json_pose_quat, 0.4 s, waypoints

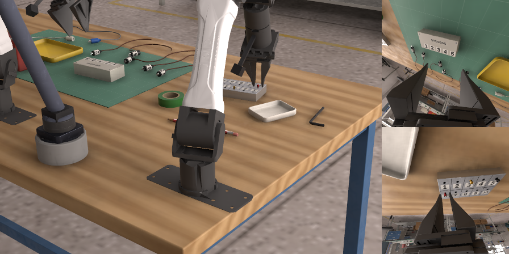R 486 -141 855, 36 14 -92, -36 93 0, 18. L 351 343 938, 35 -32 -88, 7 95 -31, 75. Camera -702 -936 1398, 69 59 -42, 64 -77 -3
{"right": {"position": [0.486, -0.141, 0.855], "rotation": [0.196, -0.180, 0.963, 0.038], "gripper": 0.018}, "left": {"position": [0.351, 0.343, 0.938], "rotation": [0.180, 0.005, 0.970, -0.163], "gripper": 0.075}}

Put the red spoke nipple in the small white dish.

{"right": {"position": [0.486, -0.140, 0.854], "rotation": [0.200, -0.178, 0.963, 0.036], "gripper": 0.013}}
